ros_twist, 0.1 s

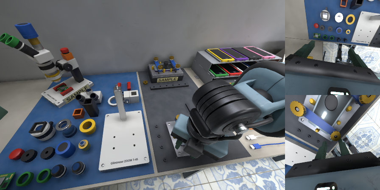R 333 -139 59, 0 0 -100, -57 -82 0, 37. L 334 299 264, 1 1 -100, 0 -100 -1, 110. Base. Camera 223 -3 409, 71 -2 -71, -3 -100 0

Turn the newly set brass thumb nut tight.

right_twist: {linear: {x: 0.049, y: 0.035, z: -0.003}, angular: {x: 0.00, y: 0.00, z: 0.00}}
right_gripper: {position: 0.036}
left_twist: {linear: {x: 0.000, y: 0.000, z: 0.000}, angular: {x: 0.00, y: 0.00, z: 0.00}}
left_gripper: {position: 0.110}
cmd_vel: {linear: {x: 0.000, y: 0.000}, angular: {z: 0.00}}
